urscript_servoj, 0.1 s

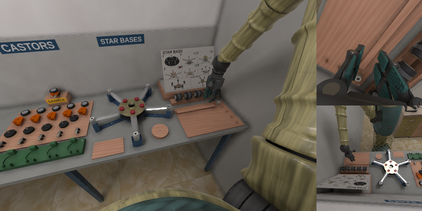R joints 154 27 -26 109 -16 -37 58, 588 -601 117, 0 0 -100, 99 17 0, 32. Torso joints 576. Base. Head -24 42. Camera 127 -35 624, 68 -30 -66, -40 -91 0
servoj([2.6871, 0.4692, -0.4567, 1.8972, -0.2868, -0.6472, 1.0132])
rq_move(181)
set_torso([0.576])
set_base([0.000, 0.000, 0.0000])
set_head([-0.4169, 0.7251])

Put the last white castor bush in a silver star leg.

servoj([2.6532, 0.5097, -0.4956, 1.7999, -0.2609, -0.6771, 1.0586])
set_base([0.000, 0.000, 0.0004])
set_head([-0.4147, 0.7251])
